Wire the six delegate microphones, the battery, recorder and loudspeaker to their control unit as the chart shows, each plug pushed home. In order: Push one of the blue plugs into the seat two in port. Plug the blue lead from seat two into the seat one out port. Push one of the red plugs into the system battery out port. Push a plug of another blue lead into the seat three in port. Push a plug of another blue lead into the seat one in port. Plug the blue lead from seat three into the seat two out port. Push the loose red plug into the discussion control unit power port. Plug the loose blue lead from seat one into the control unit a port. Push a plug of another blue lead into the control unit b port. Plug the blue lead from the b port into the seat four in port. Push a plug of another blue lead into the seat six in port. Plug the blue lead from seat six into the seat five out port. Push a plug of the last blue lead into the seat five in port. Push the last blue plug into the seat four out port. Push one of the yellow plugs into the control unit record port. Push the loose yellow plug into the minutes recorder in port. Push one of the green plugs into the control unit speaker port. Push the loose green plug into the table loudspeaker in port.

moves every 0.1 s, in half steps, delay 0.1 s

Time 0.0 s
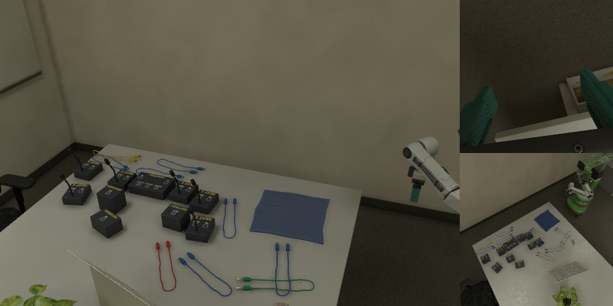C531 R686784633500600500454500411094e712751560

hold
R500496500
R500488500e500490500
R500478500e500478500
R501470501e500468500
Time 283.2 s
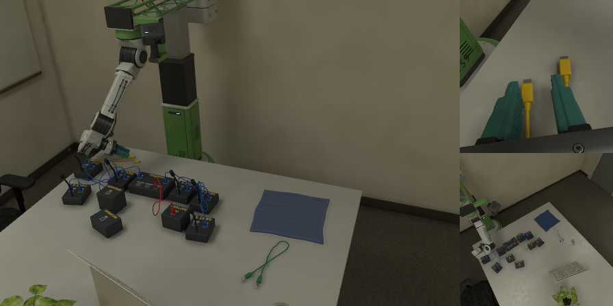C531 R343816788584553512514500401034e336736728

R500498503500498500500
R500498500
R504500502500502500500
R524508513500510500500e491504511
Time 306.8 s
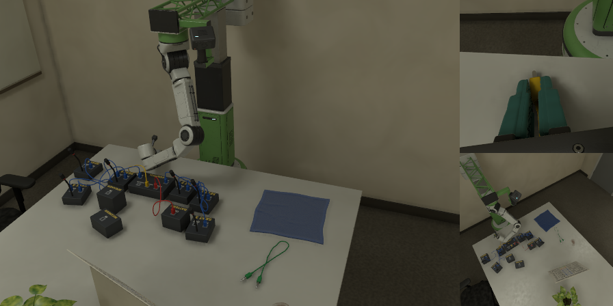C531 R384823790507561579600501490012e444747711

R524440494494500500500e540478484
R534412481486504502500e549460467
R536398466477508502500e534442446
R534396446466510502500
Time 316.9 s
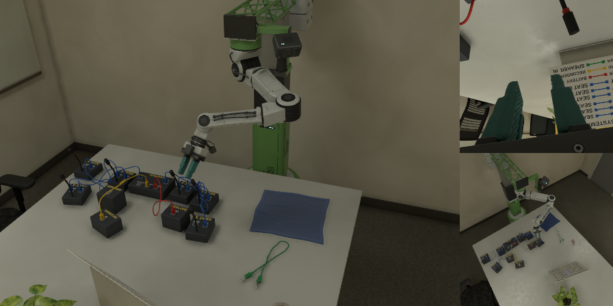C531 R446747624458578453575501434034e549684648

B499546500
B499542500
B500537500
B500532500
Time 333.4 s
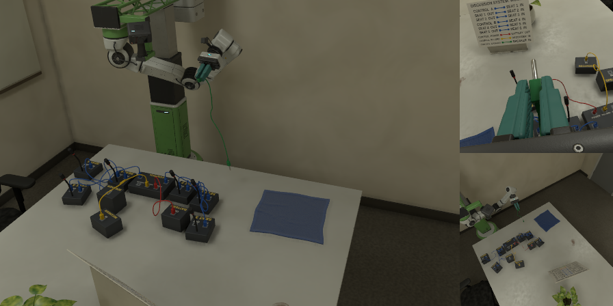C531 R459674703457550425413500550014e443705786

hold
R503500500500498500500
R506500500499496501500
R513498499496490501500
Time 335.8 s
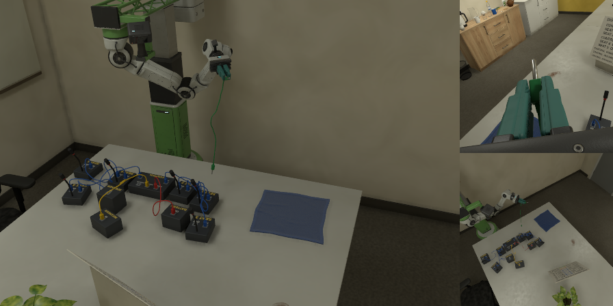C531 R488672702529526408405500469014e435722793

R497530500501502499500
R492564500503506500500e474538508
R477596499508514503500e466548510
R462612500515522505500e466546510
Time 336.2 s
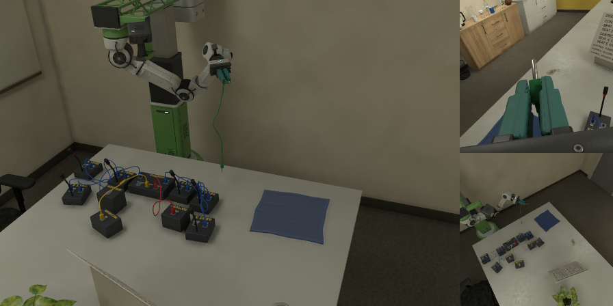C531 R488679702528527408404500471014e432726794

R443618501524532505500e472536508
R431612503530540502500e481522507
R424602504534546501500e491508505
R421592507535548499500e500500503
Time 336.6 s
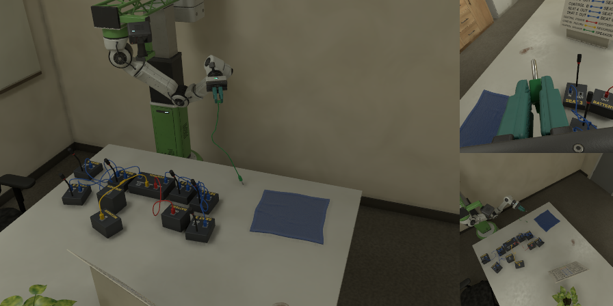C531 R477703702507542409400501492014e426734796

R421582509535550497500e507492499
R421576509536550494500e510490496
R422568511534548490500e511488495
R425564511534548487500e511486495
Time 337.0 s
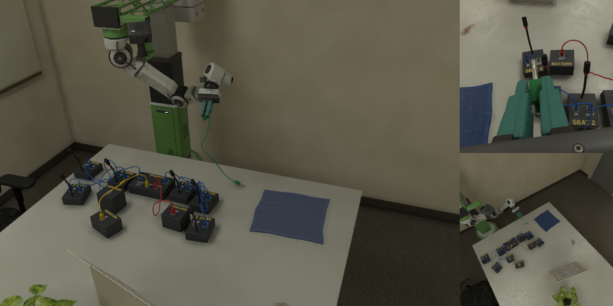C531 R460721704479563425404501528014e426733796

R426558512532548484500e521474505
R428556511530548482500e531458518
R429554512527548479500e536450521
R432552512526548478500e535448511
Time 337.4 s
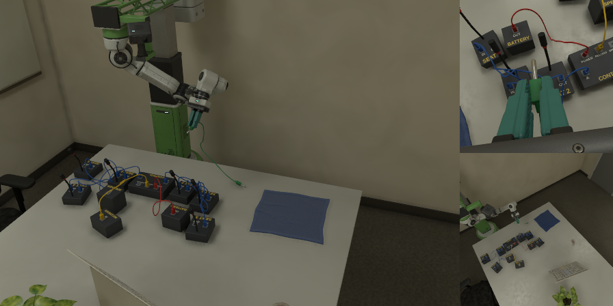C531 R446733706467579448417501556014e430729797

R432550512523548475500e530454499
R433548511522548474500e527454491
R435546510519548471500e526454484
R438544510518548469500e520466475
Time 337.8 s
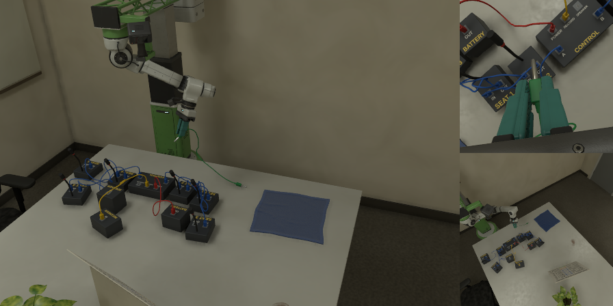C531 R429746709470593479446501584014e437719798

R436544508514548468500e511482468
R438544507511546468500e507488463
R439542506506546466500e505488462
R439542503504548466500e504490458
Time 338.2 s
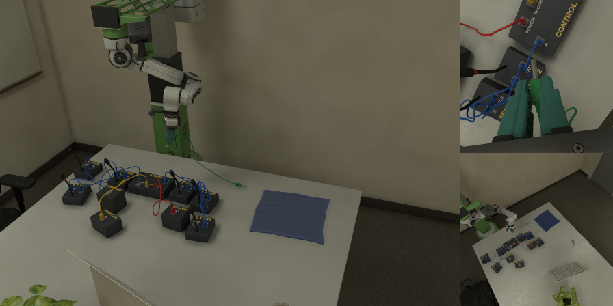C531 R416756710489599497478501598014e439713792

R439542500501548466500e503492453
R439544500498548466500e498494449
R438544498495548466500
R436544497492548466500
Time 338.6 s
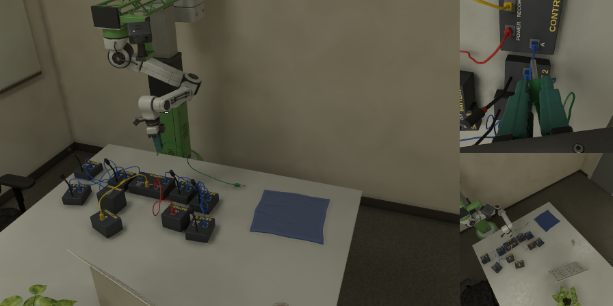C531 R405764711511599498509501600014e440712782

R436546497489546469500
R435548496487546469500
R434554494484548471500
R434560494482548473500e472516438
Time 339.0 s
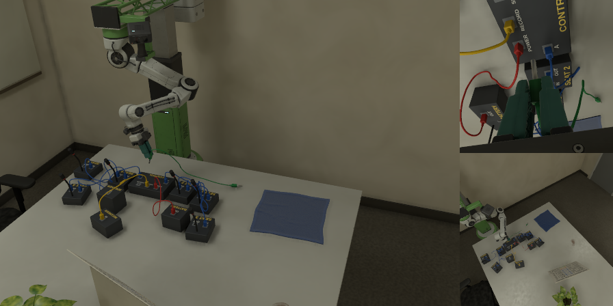C531 R392774710532594485543500590014e437713769

R435574493479546475500e464532451
R441584493479542478500e458546465
R458578496485530487500e465542481
R476562498492516494500e476528490
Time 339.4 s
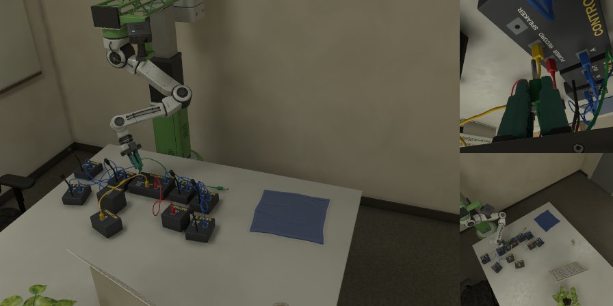C531 R376791708540581457574500568014e429720759

R492534500
hold
R500500500500500500500
hold
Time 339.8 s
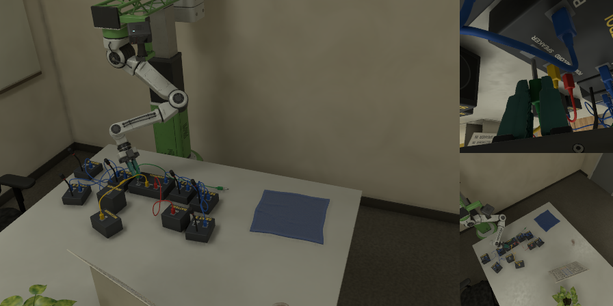C531 R373799708539578451578500562014e426724758

hold
R500502500
R499506501499500499500
R499510501
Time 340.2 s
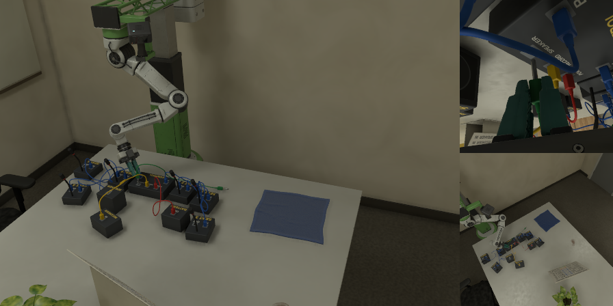C531 R373800708539578451578500562014e426724758

R499510501
R500512500
R500512500
hold
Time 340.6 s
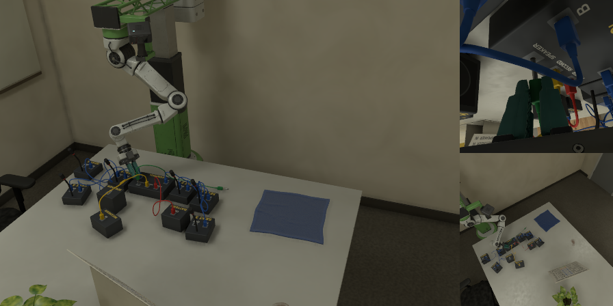C531 R373802708540577450578500562014e425725758

R500504500
hold
hold
hold
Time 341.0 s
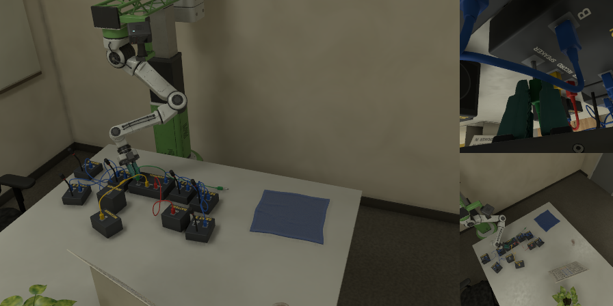C531 R373803708539578451578500562014e425726758

hold
R501512499
R501526499
R500530500
R500530500
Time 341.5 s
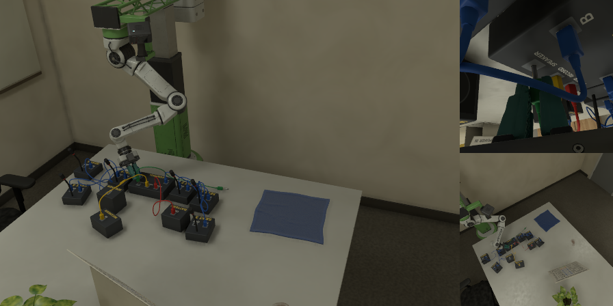C531 R373805708539577450578500562014e424727758

R500526500
R501526499
R501516499
hold
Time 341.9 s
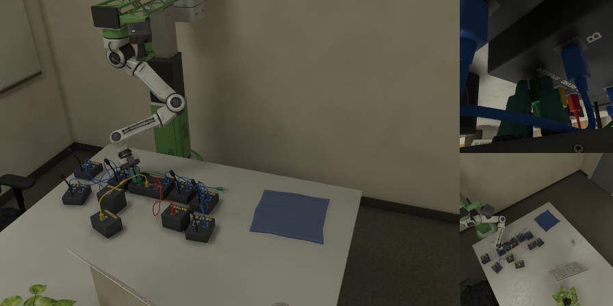C531 R373810708540577450578500562014e423729758

hold
hold
R501506499
R500502500503500500520
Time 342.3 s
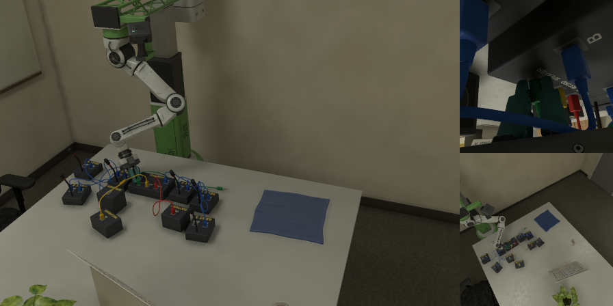C531 R373810708540577450578500562014e423729758

hold
R500502500501500501500
hold
hold
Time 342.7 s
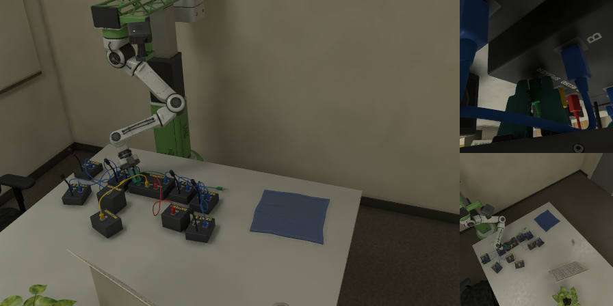C531 R373810708540577450578500562014e423729758

R500500500
hold
hold
R499498501
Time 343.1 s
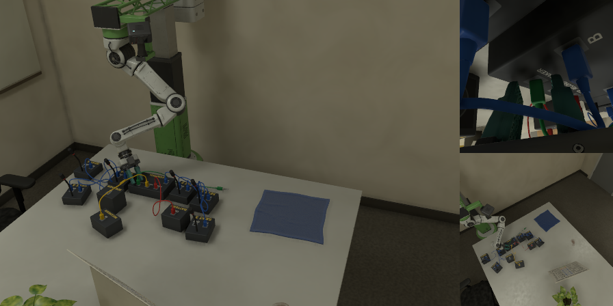C531 R373810708540577451578500562034e423729759

R494484508
R488470517
R482454522e503492494
R478442526e503490492
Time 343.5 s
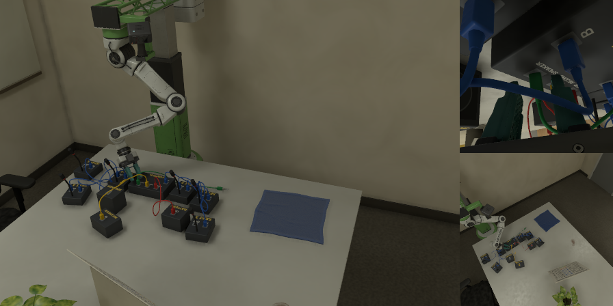C531 R372807710540577451578500562034e423728759

R477424528e506488492
R481414524e506486492
R490442512
R497478503
